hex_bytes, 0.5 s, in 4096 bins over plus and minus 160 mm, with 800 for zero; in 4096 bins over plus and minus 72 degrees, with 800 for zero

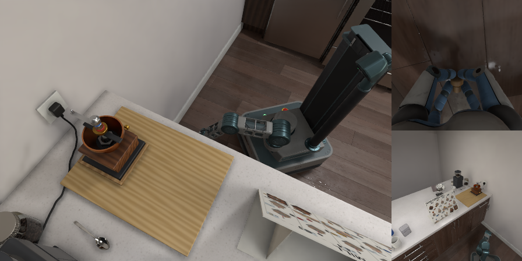R 40 1660 742, -1 100 0, 100 1 5, 21, tips 0 -16 157, 16 0 157, 0 25 157, -24 0 157. Base. Camera 1699, 0 87 50, 100 -1 0

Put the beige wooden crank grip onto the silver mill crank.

7D992039887F830730F5B8008227EE7C38007DC7F37C47D383E8007D4800800800
